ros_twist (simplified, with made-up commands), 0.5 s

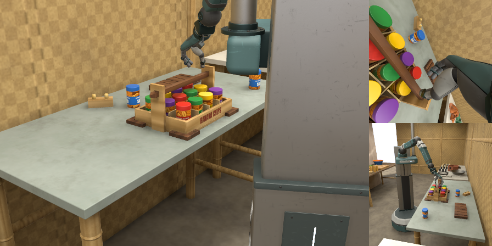R 627 352 187, 37 -22 -90, 44 90 -4, 43, tips 15 18 125, 21 76 125, 4 76 125. Base. Camera -932 165 572, 92 14 -37, 14 -99 -1

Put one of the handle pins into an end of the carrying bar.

twist: {linear: {x: 0.000, y: 0.025, z: 0.027}, angular: {x: 0.05, y: 0.05, z: -0.05}}
gripper: {position: 0.044}
thumb: {thumb_x: 0.000, thumb_y: 0.000, thumb_z: 0.000}
index: {index_x: 0.000, index_y: 0.000, index_z: 0.000}
middle: {middle_x: 0.000, middle_y: 0.000, middle_z: 0.000}
cmd_vel: {linear: {x: 0.000, y: 0.000}, angular: {z: 0.000}}
